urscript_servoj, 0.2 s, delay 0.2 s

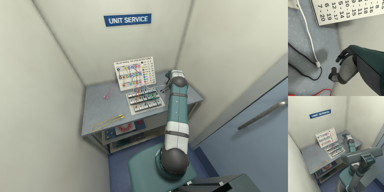R joints 30 62 58 11 -50, 744 -413 76, 8 -58 -81, 99 14 0, 12, tips 18 28 107, 17 66 108, 6 44 75. Torso joints 639. Base. Head -19 47. Camera 16 147 740, 65 -22 -73, -32 -95 0
servoj([0.5230, 1.0835, 1.0063, 0.1900, -0.8762])
rq_move(224)
set_thumb([0.018, 0.028, 0.107])
set_index([0.017, 0.066, 0.108])
set_middle([0.006, 0.044, 0.075])
set_torso([0.639])
set_base([0.000, 0.000, 0.0000])
set_head([-0.3274, 0.8204])

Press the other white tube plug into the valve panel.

servoj([0.5211, 1.1478, 0.9966, 0.1302, -0.8775])
rq_move(225)
set_thumb([0.017, 0.028, 0.106])
set_base([0.000, 0.000, -0.0002])
